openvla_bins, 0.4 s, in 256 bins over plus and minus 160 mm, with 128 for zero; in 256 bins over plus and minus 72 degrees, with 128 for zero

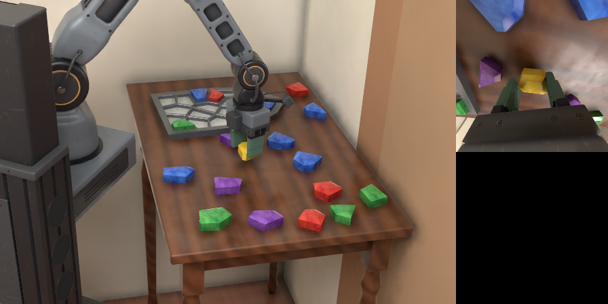R 43 -15 1736, -2 87 50, 59 41 -69, 48. Base. Camera 1680, 3 -86 -50

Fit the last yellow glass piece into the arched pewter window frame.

125 87 138 128 137 133 108 128 128 128
